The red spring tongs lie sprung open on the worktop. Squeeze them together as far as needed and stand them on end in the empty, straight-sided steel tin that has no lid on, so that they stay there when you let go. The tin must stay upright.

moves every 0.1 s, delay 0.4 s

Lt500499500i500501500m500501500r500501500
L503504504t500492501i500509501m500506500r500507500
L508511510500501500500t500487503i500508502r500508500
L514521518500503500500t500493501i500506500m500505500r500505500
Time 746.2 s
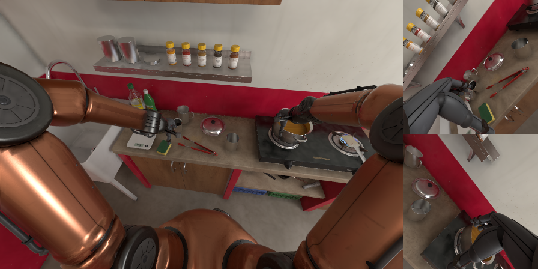C551 R590623360499600499515501599080t513490603i518589604m503590605r489590602e573532274 L470629354500600500484500401081t513510603i518411604m503411605r489410602e439528282

L518530525500504500500m500505500r500504500
L520536529500504500500t500495500i500502500m500502500r500503500
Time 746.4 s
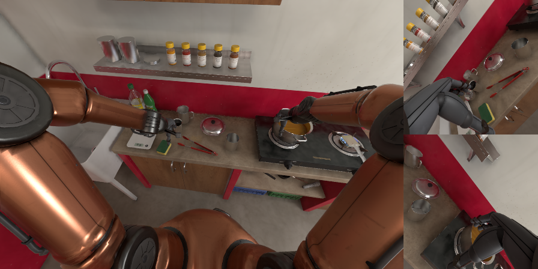C551 R590623360499600499515501599080t513490603i518589604m503590605r489590602e573532274 L470629354500600500484500401081t513509604i518412605m503411605r489411602e439528282

L521537529501504500500t501478499i500512501m500507500
L521537528501504500500t500495500i500505500m500502500
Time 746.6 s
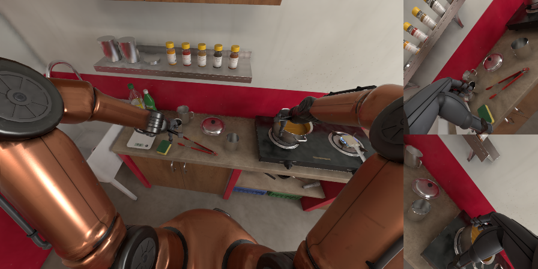C551 R586624362499600499514501599080t513490603i518589604m503590605r489590602e571534276 L468633357500600500484500401072t513501605i518419606m503416605r489417602e437531285

R500499499 L520538527500505500500t500488499i500508500m500506500
L520540526500505500500t499513499i500493499m500499500
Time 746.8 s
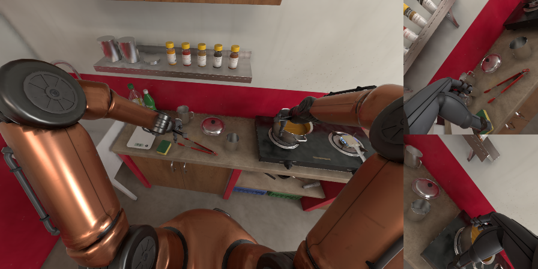C551 R590623360499600499515501599080t513490603i518589604m503590605r489590602e573532274 L476639363500600499479499402068t513500605i518421605m503419605r490419602e441534294

L519541525501505500500e505543530
L517542523501506500500
